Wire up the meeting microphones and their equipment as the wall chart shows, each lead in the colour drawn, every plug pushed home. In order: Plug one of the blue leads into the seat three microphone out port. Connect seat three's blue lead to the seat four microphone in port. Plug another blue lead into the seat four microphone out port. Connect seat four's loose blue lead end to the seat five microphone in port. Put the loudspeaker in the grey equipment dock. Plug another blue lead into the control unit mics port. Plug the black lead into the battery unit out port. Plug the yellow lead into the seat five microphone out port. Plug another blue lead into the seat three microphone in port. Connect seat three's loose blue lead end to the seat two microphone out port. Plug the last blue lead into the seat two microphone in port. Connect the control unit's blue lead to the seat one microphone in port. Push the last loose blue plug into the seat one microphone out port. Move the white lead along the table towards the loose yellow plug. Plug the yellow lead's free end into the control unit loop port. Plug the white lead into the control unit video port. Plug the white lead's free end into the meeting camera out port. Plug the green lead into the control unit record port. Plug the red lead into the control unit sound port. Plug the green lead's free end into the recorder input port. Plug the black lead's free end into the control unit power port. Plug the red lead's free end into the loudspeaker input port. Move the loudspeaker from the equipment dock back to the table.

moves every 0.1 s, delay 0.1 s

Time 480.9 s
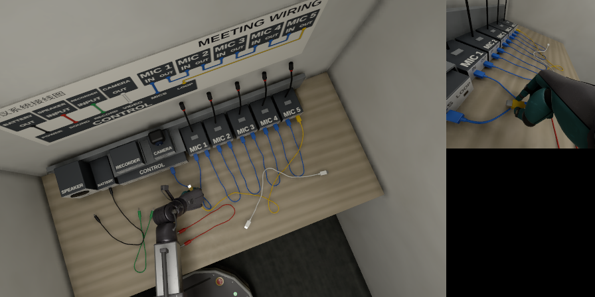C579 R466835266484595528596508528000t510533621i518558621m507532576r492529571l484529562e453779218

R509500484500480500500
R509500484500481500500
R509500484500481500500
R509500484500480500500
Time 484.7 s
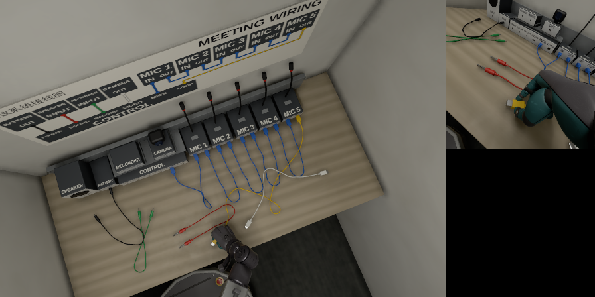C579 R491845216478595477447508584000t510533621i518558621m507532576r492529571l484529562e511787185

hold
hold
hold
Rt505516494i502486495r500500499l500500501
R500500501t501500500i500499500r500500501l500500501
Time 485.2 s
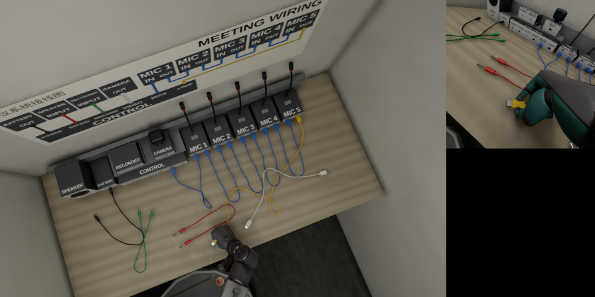C579 R491846216478595477447508584000t510533621i518558621m507532576r492529571l484529562e511787185

Rt500499500i499500500r500500499l501500500
Rt500499500i499500500r500500499l501500500
Rt500500499r500500499
Rt500500499i500501500
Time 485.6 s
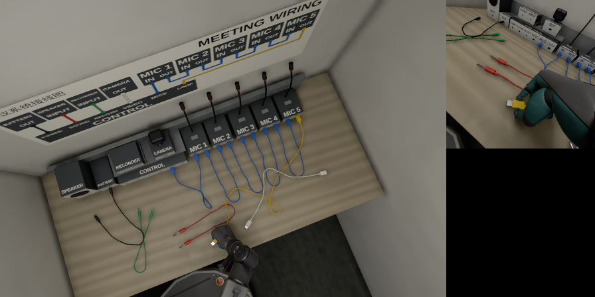C579 R491846216478595477447508584000t509531622i517560622m507532576r492529571l484529562e511787185

Rt501496500i500505501m500500501r499500500l500500501
Rt504493500i498510501m499502505r499501503l499501504
Rt505492501i498510501m499503507r499502505
Rt504496500i498506500m499503508l499503506
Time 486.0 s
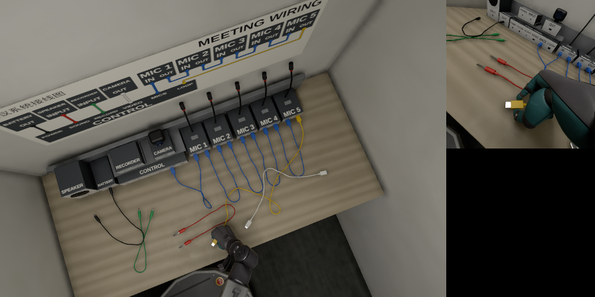C579 R491846216478595477447508584008t511526621i517566623m507533579r492529573l483529564e511787185

Rt502500500m500502505r500501503
Rm500501503r500501502l500502504
Rm500501502
Rl500501502
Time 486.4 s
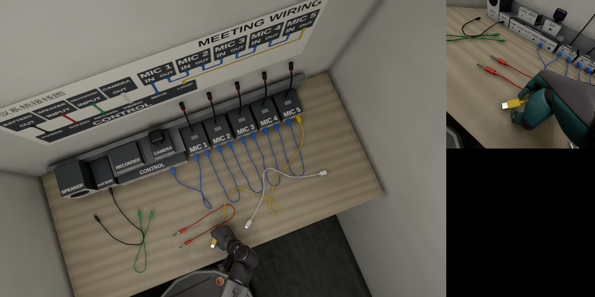C579 R491846216478595477447508584013t514525622i515570623m506536587r491531578l482532570e511787185

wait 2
R501497502
R502490503
R503484505
R504482505
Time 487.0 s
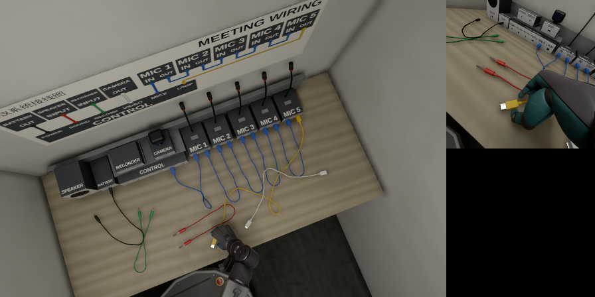C579 R491843217478595477447508584013t514525622i515570623m506536587r491531578l482532570e511786185

R503486504
R501493503
hold
R500500501
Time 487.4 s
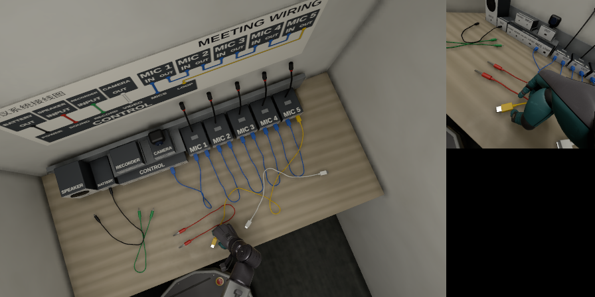C579 R492838218478595477447508584013t514525622i515570623m506536587r491531578l482532570e512781186

hold
R500501501500496500500
R500502503500489501500
R500502505501483502500
R500502506501481503500
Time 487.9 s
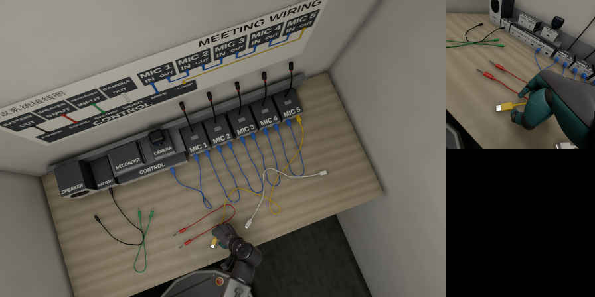C579 R493839218479595475438507578013t514525622i515570623m506536587r491531578l482532570e514782191

R500502506500482503500
R500502506500482503500
R500502504500485503500
hold
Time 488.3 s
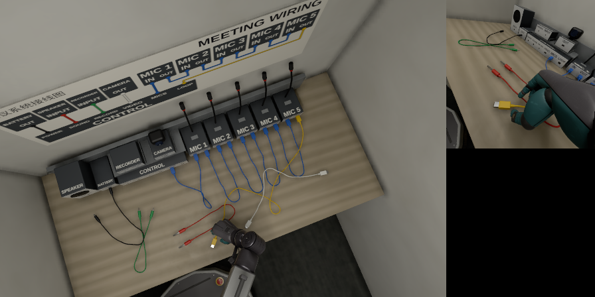C579 R493839220483594471420504560013t514525622i515570623m506536587r491531578l482532570e517784200

R500500501
R500500501500500500500
hold
hold
hold
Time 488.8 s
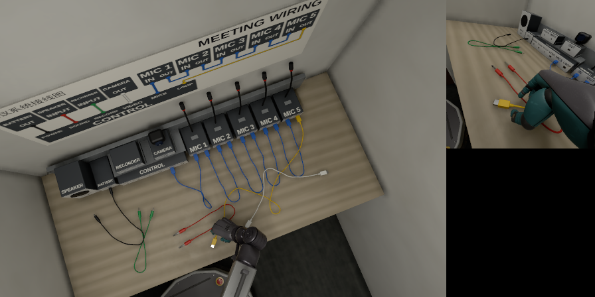C579 R493840221483594470418503557013t514525622i515570623m506536587r491531578l482532570e518785201

R498500500
R497502498
R497503497
R497503497
R497502497500499500500
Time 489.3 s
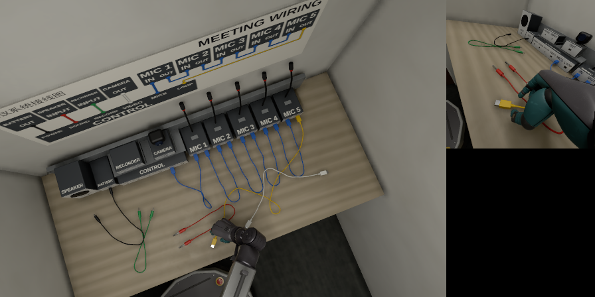C579 R492840219483594470418503557013t514525622i515570623m506536587r491531578l482532570e517785200

R497503497
R497503497
R497503497
R497503497
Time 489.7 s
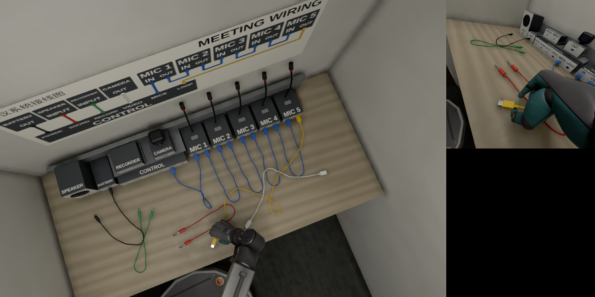C579 R491841218483594470417503556013t514525622i515570623m506536587r491531578l482532570e516786198

R497503497
R497503497
R497504497
R497504498
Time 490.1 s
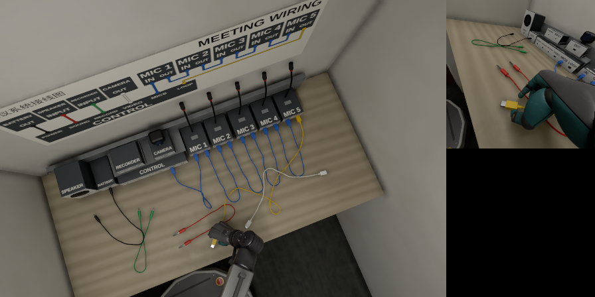C579 R490842217483594470417503556013t514525622i515570623m506536587r491531578l482532570e515787197

R498504499
R499505499
R499506500
R499505500
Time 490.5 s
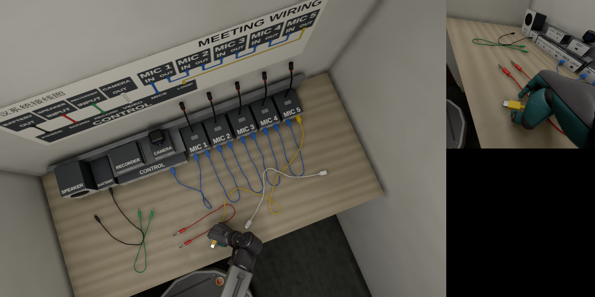C579 R490844215483594470417503556013t514525622i515570623m506536587r491531578l482532570e515788196

R499505501
R500505501
R500504501
R500503500
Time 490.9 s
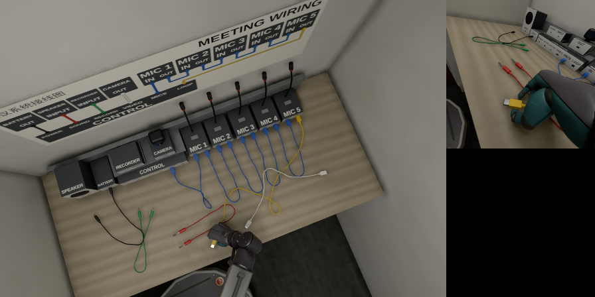C579 R490847215483594470417503556013t514525622i515570623m506536587r491531578l482532570e515791197

R499502500
R499502501
Rt501500501
hold
Rt501508498i501494499m500500499r500500499
Rt502518495i502483497m500498496r500499496l501500497
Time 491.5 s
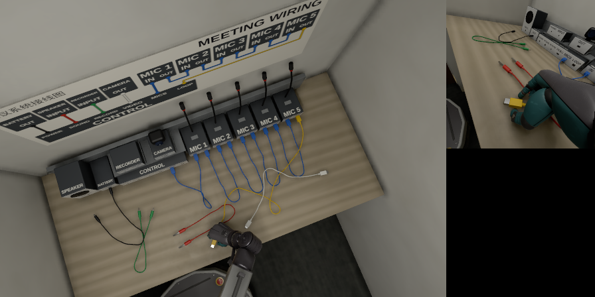C579 R490847216483594470417503556013t515525622i515570623m506536587r491531578l482532570e515791197

R499501500t503525491i504476494l502499496
R500497500t502518494i503482495m500498496r500499496
R500496501t500507498i501492498m500498496r500499496l502500496
Rt499498501i498502500m500498496r500499496l501499496
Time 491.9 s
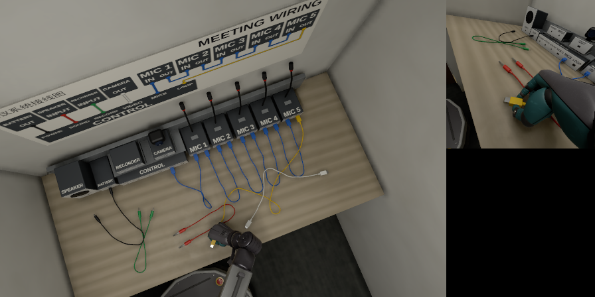C579 R490847215483594470417503556000t516535620i518562622m506534582r492531575l483531566e515790196

Rt499495502i498505501m500499496r500499496l501499496
Ri499505501m500499497r500499496l500500498
Rt500495501m500501499l500501501
Rt500496500i500503500m500502506r500501503l499501506
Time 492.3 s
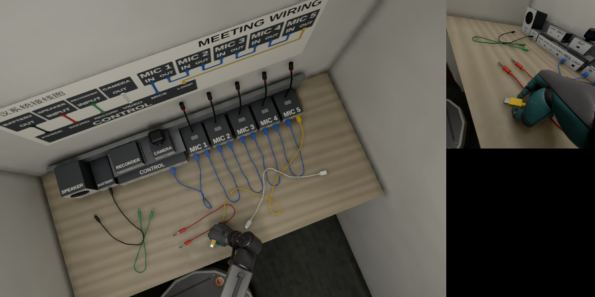C579 R490846216483594470417503556004t515530622i516567623m507532578r492529570l483531562e515790197

Rt500495500i499503500m500502506
Rm500501505
Rt500502501i500497500m500502504r499501504l500501505
Rt500505500i501493499
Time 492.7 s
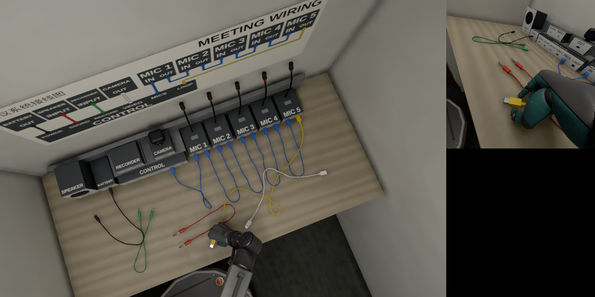C579 R490846216483594470417503556011t515525622i515569623m507534584r492531574l482531567e515790197

Rt500505500l500501503
Rt500505500r500500501
Rt500504500i500501500
Rt500504500
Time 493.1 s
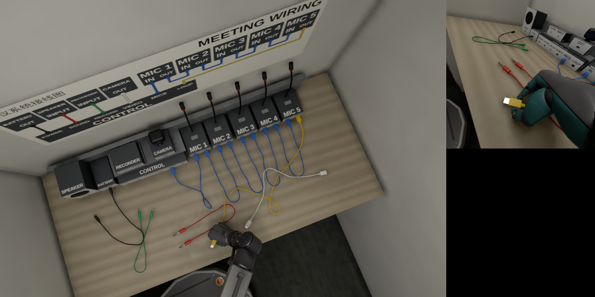C579 R490846216483594470417503556004t515530622i516563622m507536586r491531578l482532570e515790197

Rt500505500
Rt500505500
Rt500500499i500503501
Rt501510496i501492499m500500499r500500498l501500499
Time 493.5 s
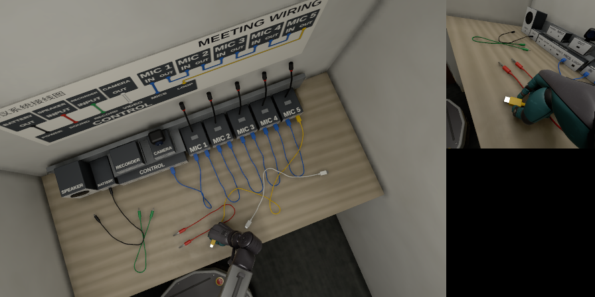C579 R490846216483594470417503556001t515535622i516565622m507536586r491531578l482532570e515790197

Rt502520491i503479494m500498496r500499496l501499497
Rt504529485i505470489l502499496
Rm500498496r500499496l502499496
Rm500498496r500499496l502500496
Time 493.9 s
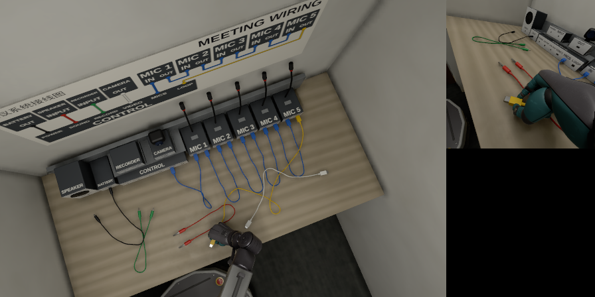C579 R490846216483594470417503556000t516538621i516563622m507534583r491530575l483531567e515790197

Rm500498496r500499496l501500496
Rt503527486m500499496r500499496l501499496
Ri505472490m500499496r500499496l501499496
Rm500499496r500499496l501499502
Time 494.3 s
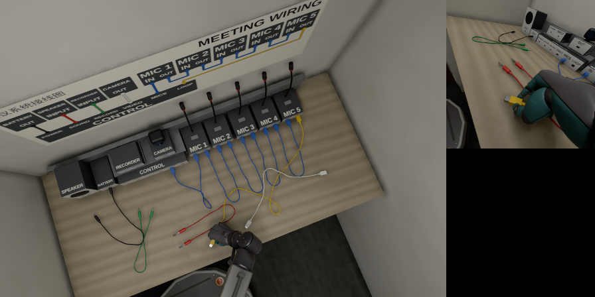C579 R490846216483594470417503556000t516538621i515564622m507533579r492529571l483530562e515790197

hold
hold
Rt504526487
hold
hold
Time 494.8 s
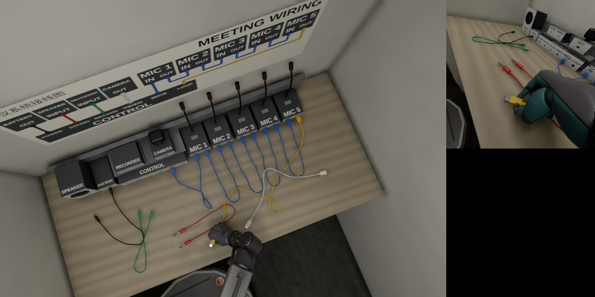C579 R490846216483594470417503556000t515539621i515564622m507532576r492529571l484529562e515790197

hold
hold
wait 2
R498491503
R497482506
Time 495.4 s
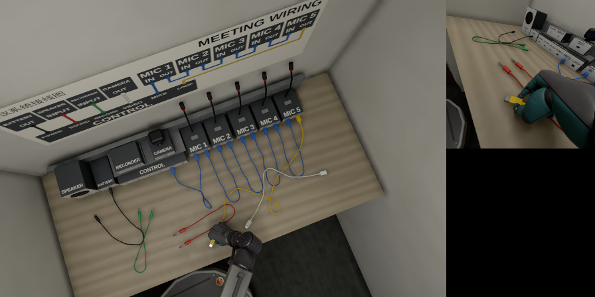C579 R489845216483594470417503556000t515539621i515564622m507532576r492529571l484529562e514789197

R494484512500507500500
R493491517500514500500
R492496518500518501500
R492498518500519501500
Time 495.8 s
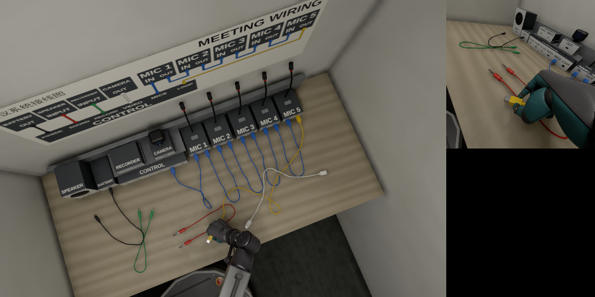C579 R487840221479594472425503566000t516539621i515565622m507532576r492529571l484529562e513785197

R491500518500519501500
R491500518500519501500
R492500518500520501500
R492500517500520501500
